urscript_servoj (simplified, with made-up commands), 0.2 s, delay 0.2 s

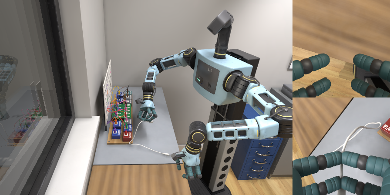R joints 51 50 -74 116 -113 40 -51, 454 -26 128, 28 67 -69, 44 -73 -53, 0, tips 19 -4 109, 19 6 109, -19 6 107, -19 -6 107. L joints 103 81 -117 112 -97 70 -59, 435 380 135, 12 0 -99, 0 -100 0, 27, tips 19 22 109, 19 -21 109, -19 -22 109, -19 21 109. Torso joints 740. Base. Camera 839 910 854, -33 -81 -48, -93 35 4
right: servoj([0.8815, 0.8812, -1.2853, 2.0159, -1.9722, 0.7034, -0.8915])
right: rq_move(255)
right: set_thumb([0.019, -0.004, 0.109])
right: set_index([0.019, 0.006, 0.109])
right: set_middle([-0.019, 0.006, 0.107])
right: set_ring([-0.019, -0.006, 0.107])
left: servoj([1.8032, 1.4221, -2.0503, 1.9503, -1.6970, 1.2206, -1.0212])
left: rq_move(194)
left: set_thumb([0.019, 0.022, 0.109])
left: set_index([0.019, -0.021, 0.109])
left: set_middle([-0.019, -0.022, 0.109])
left: set_ring([-0.019, 0.021, 0.109])
set_torso([0.740])
set_base([0.000, 0.000, 0.0000])

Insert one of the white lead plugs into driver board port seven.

right: servoj([0.7306, 1.2402, -1.2696, 2.1102, -1.7234, 0.0997, -1.4728])
right: set_thumb([0.019, 0.009, 0.097])
right: set_index([0.019, -0.012, 0.091])
right: set_middle([-0.019, -0.009, 0.093])
right: set_ring([-0.019, 0.009, 0.093])
left: servoj([1.8026, 1.4202, -2.0506, 1.9494, -1.6984, 1.2204, -1.0198])
set_base([0.000, 0.000, 0.0001])
